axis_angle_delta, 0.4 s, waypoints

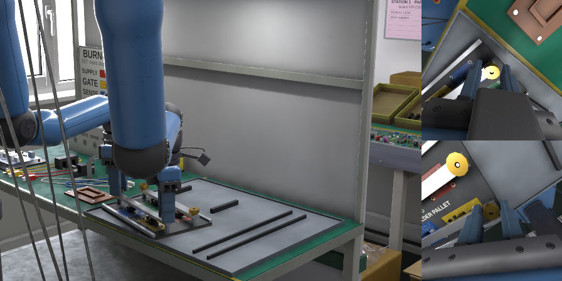R 393 50 57, 0 0 -100, -51 -86 0, 30. L 436 279 57, 0 0 -100, 87 49 0, 33. Base. Camera -534 -978 572, 70 67 -24, 69 -72 0

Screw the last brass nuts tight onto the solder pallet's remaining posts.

right position: 0.0 0.0 0.0; rotation: 0.01 -0.10 -0.99 0.2; gripper: 1.9
left position: 0.0 0.1 0.0; rotation: 0.00 -0.27 -0.96 0.1; gripper: 1.9
base: 0.0 0.0 0.0
